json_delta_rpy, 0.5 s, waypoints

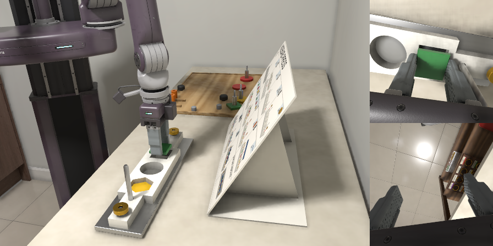R 332 -110 310, 0 0 -100, 0 100 0, 94. L 418 286 58, 0 0 -100, -88 48 0, 44. Base. Camera 1166 206 465, -89 17 -42, 22 97 -6

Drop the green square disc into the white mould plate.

{"right": {"position": {"x": 0.1, "y": -0.1, "z": -0.1}}, "left": {"position": {"x": -1.1, "y": 0.4, "z": -3.8}, "rotation": {"roll": 0.0, "pitch": -0.1, "yaw": 0.0}, "grip": 0.36}, "base": {"forward": 0.1, "left": 0.0, "turn_left": 0.0}}
